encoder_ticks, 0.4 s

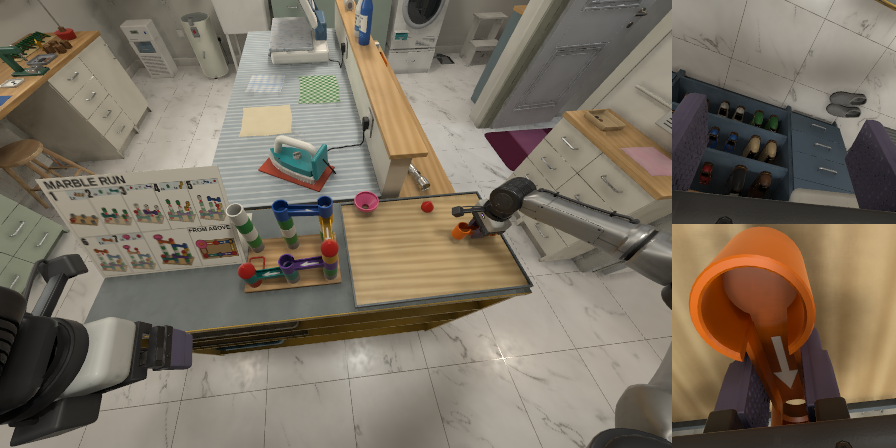R joints 58 79 -77 92 83 -71 -65, 435 -554 47, 0 -1 -100, 98 -19 0, 23. L joints 107 55 -79 141 116 -98 89, 300 205 339, 0 0 -100, 0 -100 0, 94. Torso joints 400. Base. Head -18 57. Camera 226 -21 655, 51 -17 -84, -31 -95 0
2704,2946,1168,3096,2988,1239,1308,23,3271,2679,1150,3658,3372,938,3059,94,400,0,0,2048,1844,2702

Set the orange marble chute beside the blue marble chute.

2786,2953,1239,3178,3008,1081,1371,0,3271,2679,1151,3657,3372,937,3058,94,400,0,0,2048,1844,2702
